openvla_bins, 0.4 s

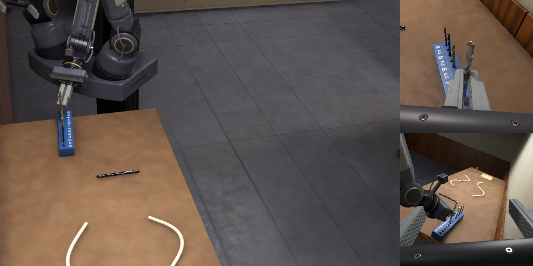R -610 -412 1929, 57 57 -59, -70 -3 -71, 110. L -451 -100 1865, -17 91 -38, -99 -14 10, 7. Camera 1158, 7 -80 -59

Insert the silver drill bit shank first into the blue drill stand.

128 128 128 128 128 128 255 128 131 130 128 128 129 0
